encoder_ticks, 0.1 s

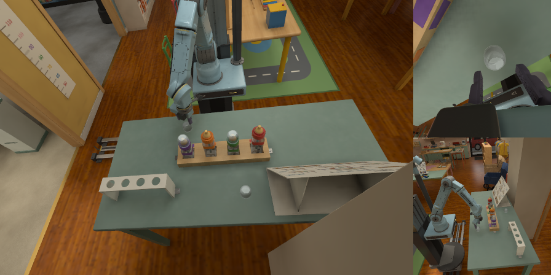R joints -2 27 -19 117 3 45 -8, 487 -96 74, 0 1 -100, -51 -86 -1, 55. Torso joints 498. Base. Camera 1086 75 806, -56 -10 -82, 2 99 -13
2022,2350,1827,3378,2081,2560,1959,55,498,0,0,2048

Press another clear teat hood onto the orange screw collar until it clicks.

2023,2360,1830,3382,2088,2544,1962,55,497,0,0,2048
